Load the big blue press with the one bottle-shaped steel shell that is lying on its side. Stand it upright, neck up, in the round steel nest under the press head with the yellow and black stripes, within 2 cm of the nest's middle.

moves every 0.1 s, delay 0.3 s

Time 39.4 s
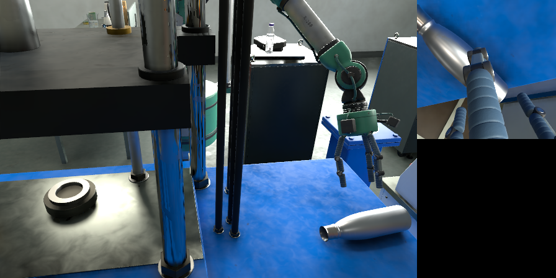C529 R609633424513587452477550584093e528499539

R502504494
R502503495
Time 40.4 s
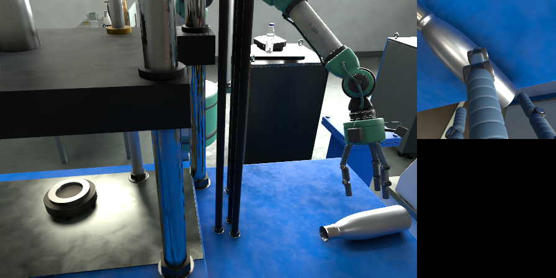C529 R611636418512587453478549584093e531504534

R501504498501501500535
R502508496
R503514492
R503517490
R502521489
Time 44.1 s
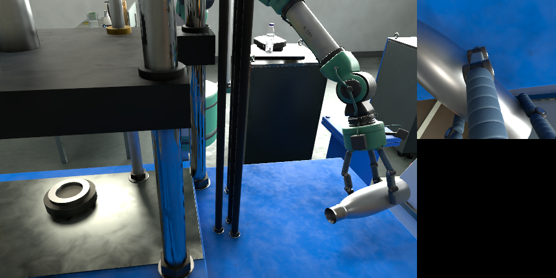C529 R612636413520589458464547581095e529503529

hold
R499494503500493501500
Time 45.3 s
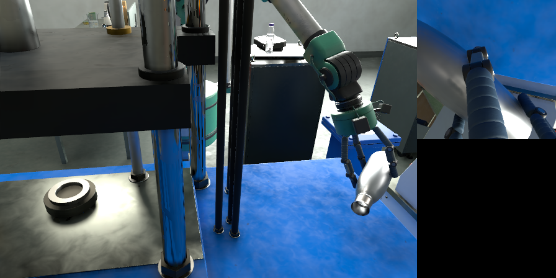C529 R610623422539588473428547550096e518494533

R495486538495473487500
R494492545493474486500
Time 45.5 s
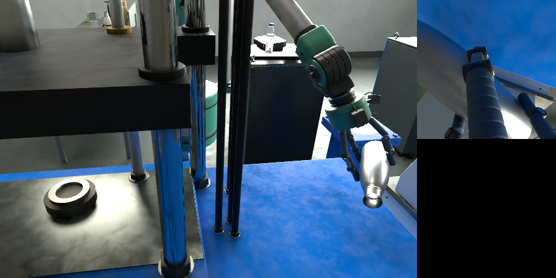C529 R609619425546586478423551538096e513492535

R492499553491476485500
R490506561488478485500
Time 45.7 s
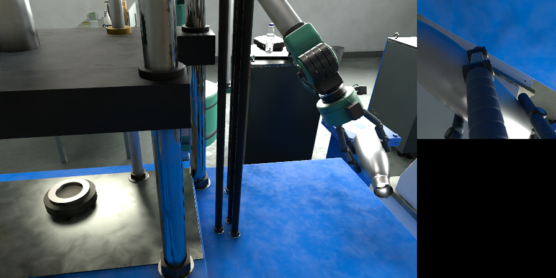C529 R608614433557581487421559517096e508491538

R487511564486482486500e481501531
R486513564485485489500
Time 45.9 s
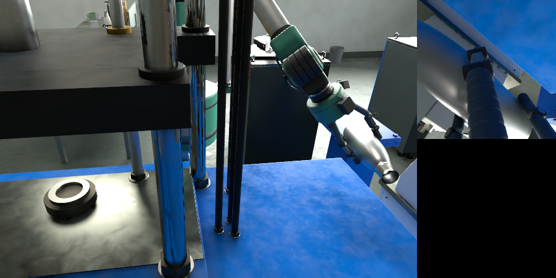C529 R607612442567574495426567499096e504492542

R484512562485488492500
R481511560486490494500
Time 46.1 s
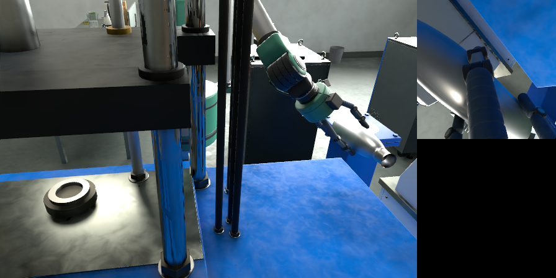C529 R606613451573568499432572486096e499493548

R478508559487491497500
R477506558487491500500
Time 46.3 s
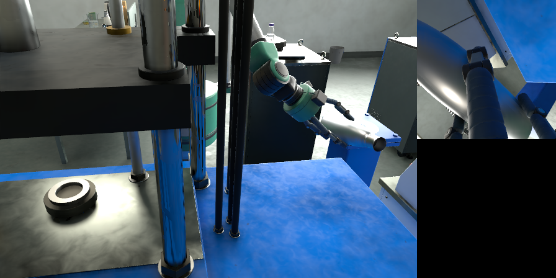C529 R602616468580560500444575466096e495492555

R474503557487490502500
R471502555488490503500
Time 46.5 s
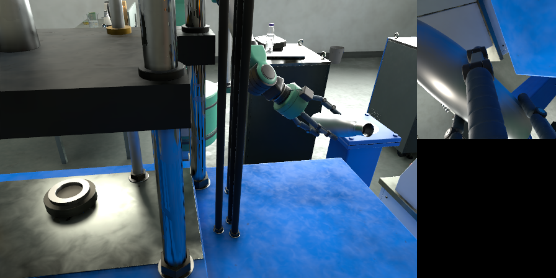C529 R599618477582557500449574457096e490493565

R466501553488490505500
R460500552488490507500
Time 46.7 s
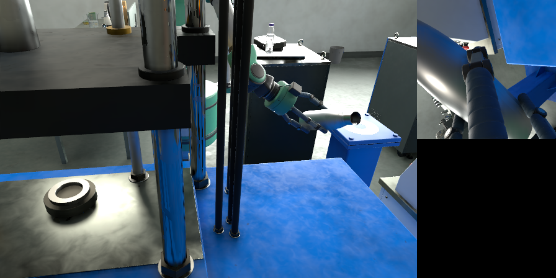C529 R593619492583555499454569444096e485492575

R453499550488490509500
R446498545488489510500
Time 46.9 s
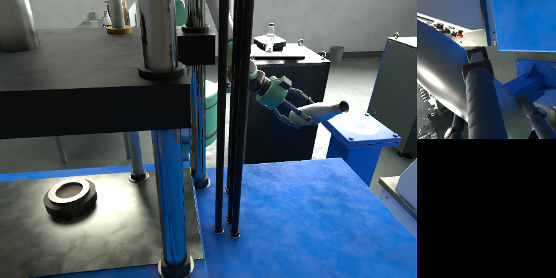C529 R589620501583556499456563437096e480491585

R441498539488488511500
R437499533489487511500
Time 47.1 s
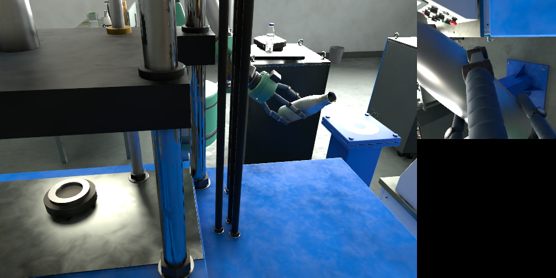C529 R581620512581559498458555428096e473489597

R436499527490487510500
R437499521493486509500
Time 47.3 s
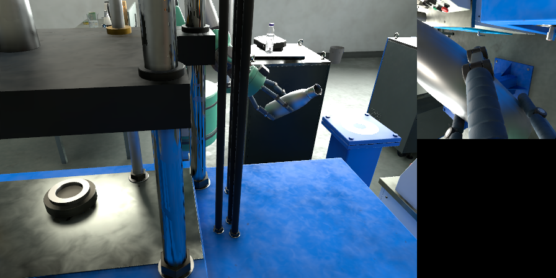C529 R571620522578563497460546420096e466487610

R441500516496486508500
R445501512498485506500
